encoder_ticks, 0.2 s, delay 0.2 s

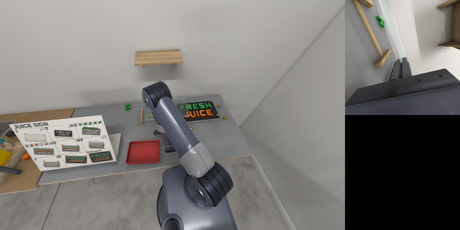R joints -28 70 119 30 -95 94, 504 114 99, 100 -2 -5, 6 1 100, 5. Torso joints 590. Base. Head -8 52. Camera 16 144 749, 61 -9 -79, -14 -99 0
1727,2841,3402,2385,973,3113,5,590,0,0,2048,1957,2641

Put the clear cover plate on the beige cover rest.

1564,2819,3322,2542,1068,3060,0,590,0,0,2048,1958,2640
